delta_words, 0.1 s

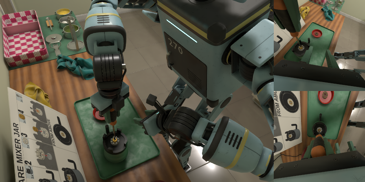R -68 572 416, 0 100 -1, 71 1 71, 29. L 33 610 441, -50 65 57, 76 2 65, 44. Base. Camera 821, 2 73 68, 100 -2 0

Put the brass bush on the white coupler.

R up 8 ccw 4 close 29 L right 0
